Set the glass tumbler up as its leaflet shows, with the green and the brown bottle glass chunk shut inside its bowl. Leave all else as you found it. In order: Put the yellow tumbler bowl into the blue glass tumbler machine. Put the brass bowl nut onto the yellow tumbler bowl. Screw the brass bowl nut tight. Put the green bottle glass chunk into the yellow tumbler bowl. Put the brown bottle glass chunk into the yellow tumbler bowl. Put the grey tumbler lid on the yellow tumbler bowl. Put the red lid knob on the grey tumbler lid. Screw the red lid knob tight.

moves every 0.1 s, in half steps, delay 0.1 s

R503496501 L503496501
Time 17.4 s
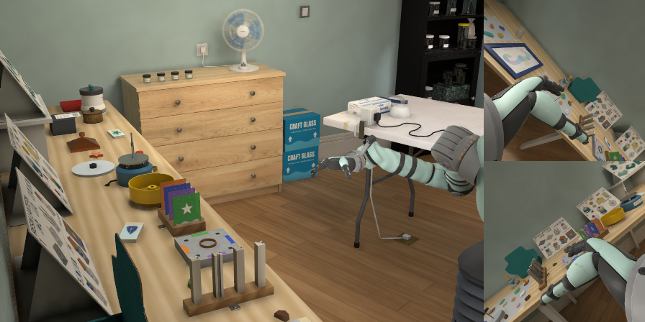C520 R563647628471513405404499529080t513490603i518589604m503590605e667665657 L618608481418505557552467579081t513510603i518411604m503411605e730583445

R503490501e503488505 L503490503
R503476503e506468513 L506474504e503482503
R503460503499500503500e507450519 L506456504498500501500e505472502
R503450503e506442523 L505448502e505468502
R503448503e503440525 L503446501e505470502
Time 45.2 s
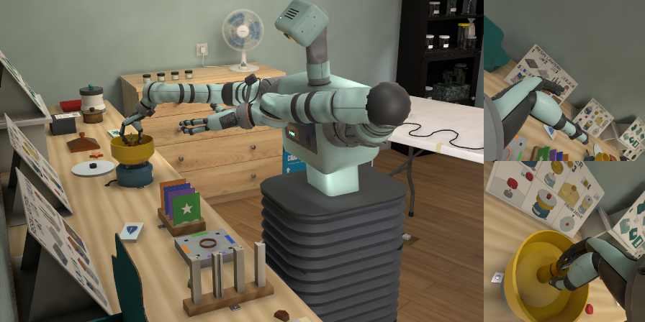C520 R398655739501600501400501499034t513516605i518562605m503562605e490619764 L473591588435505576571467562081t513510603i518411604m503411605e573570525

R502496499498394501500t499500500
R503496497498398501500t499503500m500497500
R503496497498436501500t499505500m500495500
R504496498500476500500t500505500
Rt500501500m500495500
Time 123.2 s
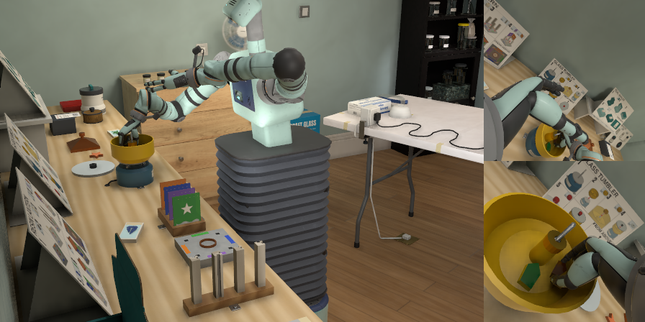C520 R392667749504600494414500449016t513519605i513559605m506538553e428651830 L432591704435505576570467563081t513510603i518411604m503411605e533570641

hold
hold
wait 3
Ri502489498
R503498501500502500500t500506499i501495499
R502500499t500499500i499500500
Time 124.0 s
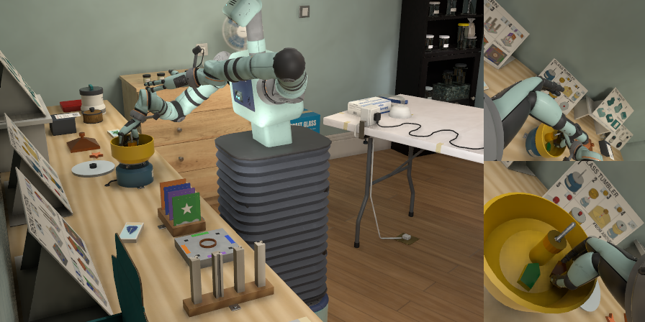C520 R392667749504600494414500449017t513519605i513559605m506538553e428652830 L432591704435505576570467563081t513510603i518411604m503411605e533570641

Ri500501500
R503500501500498500500t500498500i500502500
Rt500498500i500502500
Rt500497500i500503500
Rt500495500i500504500m500499504
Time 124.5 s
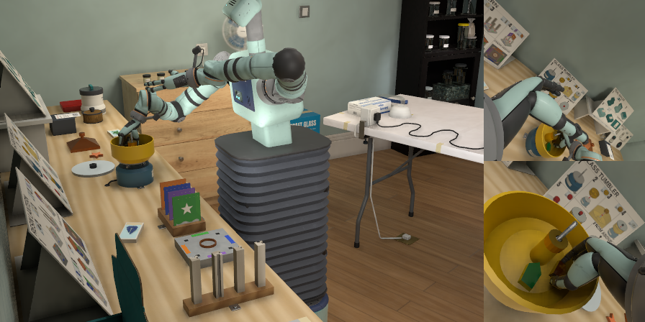C520 R392667748504600494414500449020t513517605i512561605m506538553e428652830 L432591704435505576570467563081t513510603i518411604m503411605e533570641

Rt500496500i500504500m500500505
Rt500498500m500500505
R501486502m500500505
R501464502
R501442502m500499503
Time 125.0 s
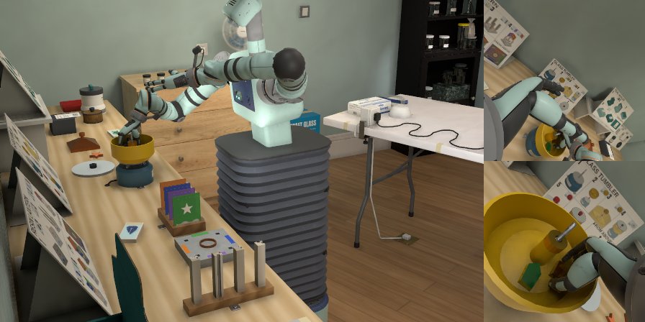C520 R393665749504600494414500449026t512513605i512566605m506537560e427650830 L432591704435505576570467563081t513510603i518411604m503411605e533570641

R503428501
R501422502
R499420503m500500501
R493432510498504501500t500498500i500502500
R485452520494514501500
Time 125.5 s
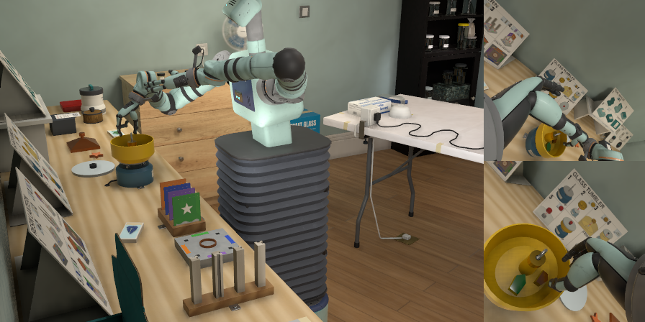C520 R392646749503600493414499449026t512513605i512566605m506536562e419639828 L432591704435505576570467563081t513510603i518411604m503411605e533570641

R475472531487524500500e502498519
R468488541483528501500e514516526
R465498544483530501500e520520530
R466504542481530502500
R467510539481530502500
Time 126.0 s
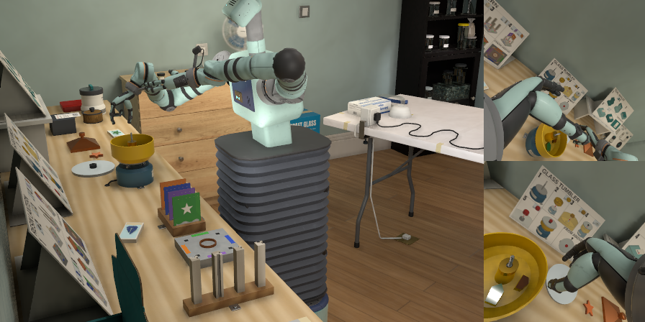C520 R384641758500598479404493472028t512511605i512568605m506537562e422642835 L432591704435505576570467563081t513510603i518411604m503411605e533570641

R469516538483532501500
R473520537483532501500
R476526533482532504500
R477532531482532504500
R477534531481530502500
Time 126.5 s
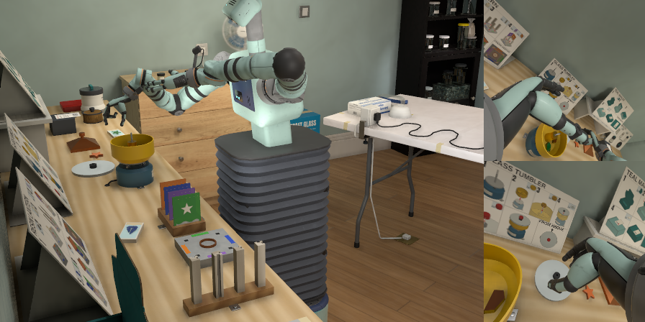C520 R376646767491593465401490500029t512511605i512568605m506537562e429648841 L432591704435505576570467563081t513510603i518411604m503411605e533570641

R478536530483530501500
R480540529483532501500
R479542527481532502500
R480542524482532504500
R482544524484532503500
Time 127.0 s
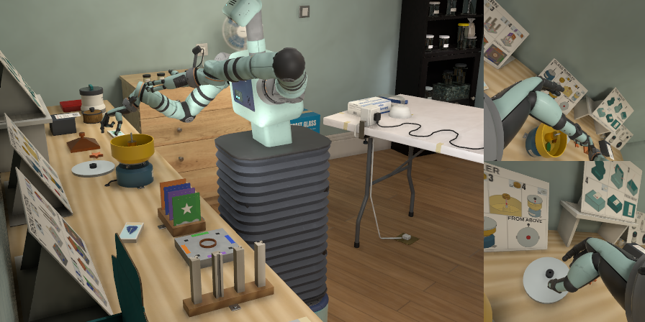C520 R369657774477585453405492531029t512511605i512568605m506537562e439657843 L432591704435505576570467563081t513510603i518411604m503411605e533570641

R481544522481530502500
R481544520481530502500
R481542515483532501500
R481542507486526502500
R478546495e500506487
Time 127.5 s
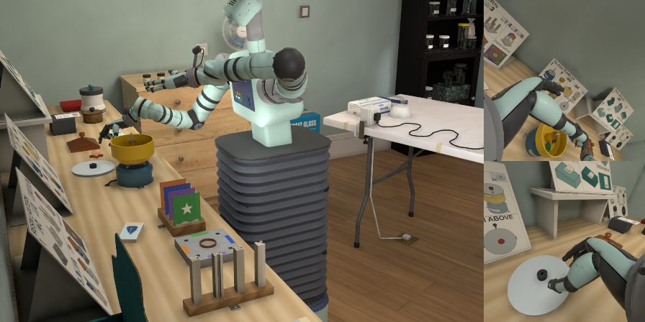C520 R362670780461576448419499559029t512511605i512568605m506537562e447664839 L432591704435505576570467563081t513510603i518411604m503411605e533570641

R481538491e490498493
R491516495e494498496
Re497498497
R503496501
hold
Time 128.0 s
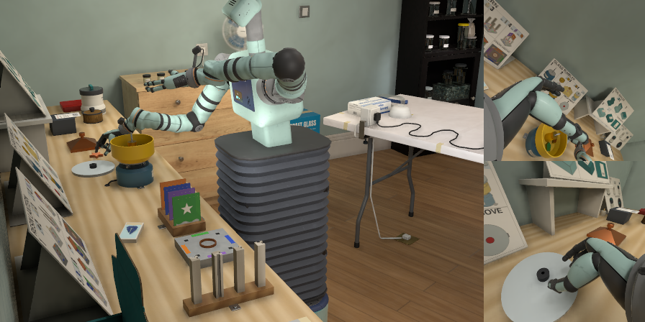C520 R358678779458574448422500563029t512511605i512568605m506537562e447665837 L432591704435505576570467563081t513510603i518411604m503411605e533570641

hold
hold
hold
R491514489500502500500
R481530478
R478534477
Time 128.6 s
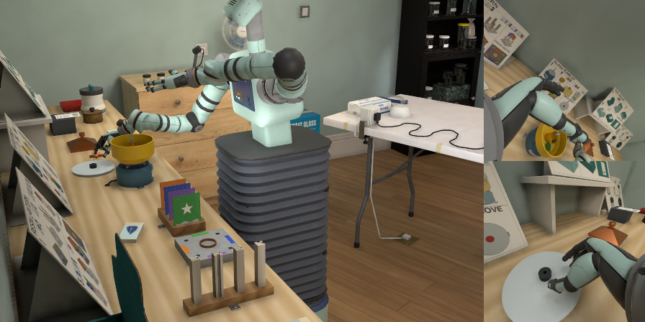C520 R356681777458575449423500563029t512511605i512568605m506537562e446665836 L432591704435505576570467563081t513510603i518411604m503411605e533570641

R478532477t500503500i500497500
R484528479t500506500i500495500
R488522483498500501500
R494512492t500505500i500495500
Rt500504500i501495500
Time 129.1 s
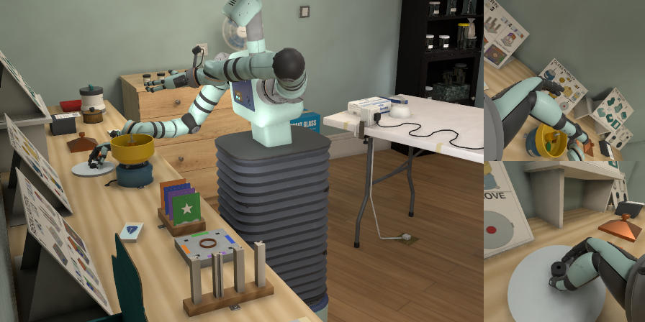C520 R351689771457574448423500563022t513515605i512563605m506537562e443665829 L432591704435505576570467563081t513510603i518411604m503411605e533570641

Rt499504500
Rt499505500i500495500
Rt499505500i500495500
Rt499505500i500495500
Rt499506500i500495500
